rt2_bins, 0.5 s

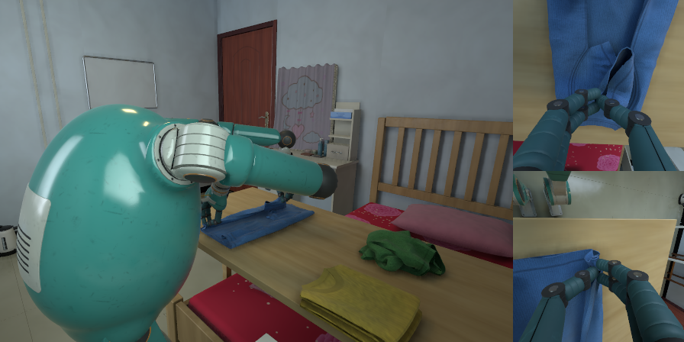R 287 67 854, 2 46 -89, 4 88 46, 0, tips 0 -8 145, 12 4 147, -12 4 146. L 577 -49 894, 0 1 -100, 5 100 1, 0, tips 0 5 146, 12 -5 147, -12 -4 147. Base. Camera -298 -691 1273, 72 65 -24, 67 -74 1

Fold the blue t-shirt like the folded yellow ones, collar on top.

0 128 125 124 136 127 128 255 128 128 128 128 128 128 128 128 128 127 111 107 128 128 128 255 128 128 128 128 128 128 128 128 128 128 128 128
